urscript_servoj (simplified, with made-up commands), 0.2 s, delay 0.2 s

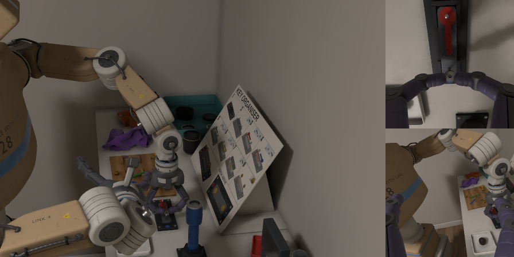R joints 78 51 -67 83 -56 70 154, 384 -162 1131, -29 95 -7, 91 26 -33, 126, tips 0 -74 146, 0 74 147. L joints 98 -9 -125 54 -63 26 -8, 470 82 853, 0 1 -100, 97 24 0, 9, tips 0 13 130, 0 -12 130. Torso joints 490. Base. Camera 587 -1134 1716, -4 90 -44, 100 6 3
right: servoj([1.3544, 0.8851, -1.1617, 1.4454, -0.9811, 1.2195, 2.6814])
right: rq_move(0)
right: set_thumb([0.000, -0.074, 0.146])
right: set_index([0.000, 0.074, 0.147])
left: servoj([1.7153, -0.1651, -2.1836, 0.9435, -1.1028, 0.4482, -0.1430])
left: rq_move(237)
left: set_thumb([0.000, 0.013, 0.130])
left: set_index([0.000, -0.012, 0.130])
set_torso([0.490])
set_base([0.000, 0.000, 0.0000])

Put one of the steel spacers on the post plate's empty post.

left: servoj([1.6869, -0.1731, -2.1963, 0.9225, -1.0869, 0.4385, -0.1469])
left: rq_move(255)
left: set_thumb([0.000, 0.011, 0.128])
left: set_index([0.000, -0.008, 0.128])
set_base([0.000, 0.000, -0.0001])
